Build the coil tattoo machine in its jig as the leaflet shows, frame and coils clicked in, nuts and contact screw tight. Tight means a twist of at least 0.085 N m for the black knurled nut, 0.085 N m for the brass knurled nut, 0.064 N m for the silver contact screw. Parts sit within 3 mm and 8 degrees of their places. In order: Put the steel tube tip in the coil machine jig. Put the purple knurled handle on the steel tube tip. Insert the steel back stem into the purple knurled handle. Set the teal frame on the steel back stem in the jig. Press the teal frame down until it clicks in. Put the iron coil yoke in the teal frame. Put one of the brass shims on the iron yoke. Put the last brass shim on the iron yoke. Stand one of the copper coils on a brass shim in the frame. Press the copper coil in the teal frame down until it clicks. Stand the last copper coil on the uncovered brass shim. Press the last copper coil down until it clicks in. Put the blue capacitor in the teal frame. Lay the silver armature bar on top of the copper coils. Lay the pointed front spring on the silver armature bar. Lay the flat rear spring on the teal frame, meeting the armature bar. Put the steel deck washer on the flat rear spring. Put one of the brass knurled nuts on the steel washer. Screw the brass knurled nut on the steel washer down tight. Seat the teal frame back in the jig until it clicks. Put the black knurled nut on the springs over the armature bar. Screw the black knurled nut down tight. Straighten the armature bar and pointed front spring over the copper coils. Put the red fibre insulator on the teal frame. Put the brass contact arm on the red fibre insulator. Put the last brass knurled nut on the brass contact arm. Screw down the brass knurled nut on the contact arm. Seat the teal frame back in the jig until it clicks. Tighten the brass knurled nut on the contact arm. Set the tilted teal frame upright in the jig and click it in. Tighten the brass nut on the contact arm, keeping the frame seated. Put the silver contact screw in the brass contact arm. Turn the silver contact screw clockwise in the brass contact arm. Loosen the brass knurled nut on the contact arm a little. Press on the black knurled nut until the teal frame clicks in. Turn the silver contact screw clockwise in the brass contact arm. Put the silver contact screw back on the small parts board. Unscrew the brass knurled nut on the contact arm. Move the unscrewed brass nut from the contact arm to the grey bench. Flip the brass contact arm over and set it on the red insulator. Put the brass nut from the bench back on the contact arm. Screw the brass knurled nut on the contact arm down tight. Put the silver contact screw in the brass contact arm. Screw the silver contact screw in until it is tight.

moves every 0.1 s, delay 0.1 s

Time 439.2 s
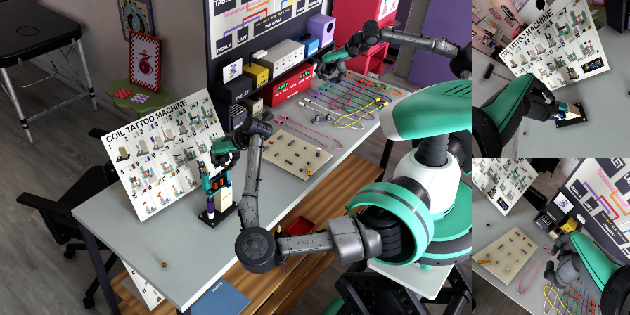C541 R576687573500600499414500550005t518533606i518562608m507543574r490540566l479539560e681656554 L489716497497600501586503449002t515466625i516441626m507456575r490459567l479460560e510700404

Lt498490498i502509497
Lt498490498i503509497
Lt497489498i504509497
Lt497488498
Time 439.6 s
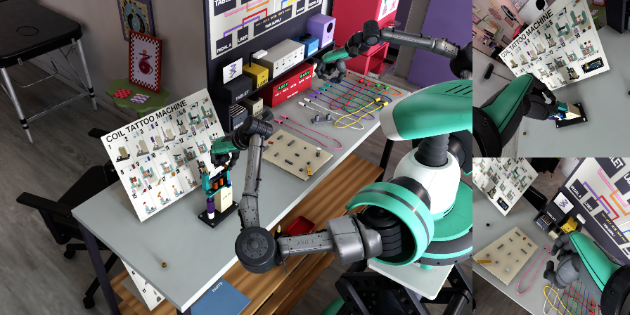C541 R576687573500600499414500550005t518533606i518562608m507543574r490540566l479539560e681656554 L489716497497600501586503449002t513465625i519442626m507456575r490459567l479460560e510700404

Lt498488498i502510498
Lt499488498i501510498
Lt495496499i503502500
Lt494498499i504499500
